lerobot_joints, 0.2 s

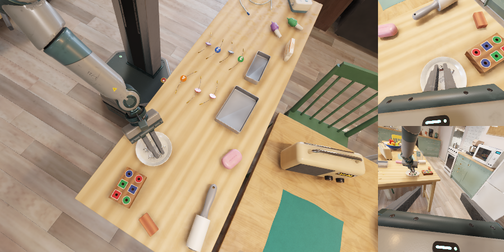R joints 38 27 -22 137 -119 77 3, 546 -31 275, 46 80 -39, 88 -48 7, 128. L joints 106 -5 139 112 152 19 95, 536 583 24, 19 54 -82, 94 -34 0, 15. Torso joints 686. Camera 700 726 802, -38 -12 -92, -50 86 10
{"right_j1.pos": 37.5, "right_j2.pos": 27.2, "right_j3.pos": -22.4, "right_j4.pos": 136.9, "right_j5.pos": -119.0, "right_j6.pos": 77.3, "right_j7.pos": 2.9, "right_grip.pos": 100, "left_j1.pos": 105.7, "left_j2.pos": -5.2, "left_j3.pos": 138.6, "left_j4.pos": 112.0, "left_j5.pos": 151.7, "left_j6.pos": 19.4, "left_j7.pos": 95.5, "left_grip.pos": 12, "t1.pos": 685.9}

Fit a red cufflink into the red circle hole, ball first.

{"right_j1.pos": 37.5, "right_j2.pos": 27.2, "right_j3.pos": -22.4, "right_j4.pos": 136.9, "right_j5.pos": -119.0, "right_j6.pos": 77.3, "right_j7.pos": 2.9, "right_grip.pos": 100, "left_j1.pos": 107.4, "left_j2.pos": -5.9, "left_j3.pos": 137.5, "left_j4.pos": 112.8, "left_j5.pos": 147.1, "left_j6.pos": 19.3, "left_j7.pos": 96.1, "left_grip.pos": 0, "t1.pos": 686.2}
